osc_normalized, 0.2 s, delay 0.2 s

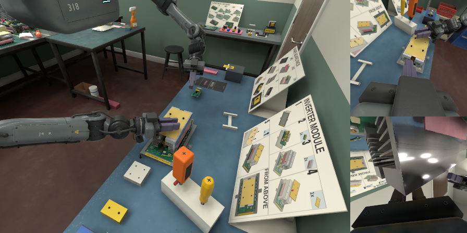R 397 -21 127, 76 63 -14, -64 76 -4, 19. L 375 200 176, 22 -84 -50, -97 -26 0, 0. Base. Camera 579 -473 584, -29 70 -65, 91 41 4

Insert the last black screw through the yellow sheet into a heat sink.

[-0.080, -0.093, 0.063, -0.408, -0.276, 0.186, 0.40, 0.000, 0.000, 0.000, 0.000, 0.000, 0.000, 1.00, 0.000, 0.000, 0.000]
